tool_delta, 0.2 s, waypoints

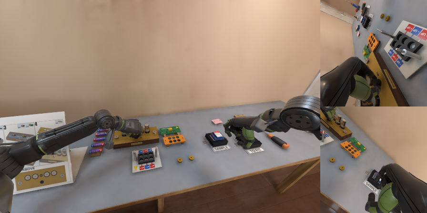R 289 350 316, 1 100 -1, -31 1 95, 17, tips 17 24 106, 17 70 108, 6 44 74, -10 41 66, -22 39 60. L -133 467 460, -6 91 42, -98 2 -18, 7, tips 15 -30 124, 16 -60 126, 7 -45 63, -10 -43 56, -22 -42 51. Base. Camera 1327, 0 52 86, 100 0 0

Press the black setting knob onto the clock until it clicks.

R500500500500500500501t500499500i500500500m500500499r500500500l500500500 L500500500500500500493t501495499i501504499m500500501r500500500l500500500 B500500500
